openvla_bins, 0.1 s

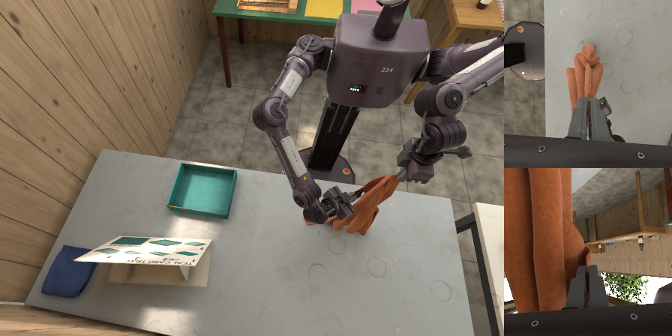R 388 101 1029, 83 -25 49, -48 -77 42, 3. L 433 25 802, 3 47 88, -17 87 -46, 2. Base. Camera 1231, -3 -47 -88

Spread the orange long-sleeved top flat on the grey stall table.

125 126 125 127 128 132 0 129 128 128 128 128 128 0 128 128 128
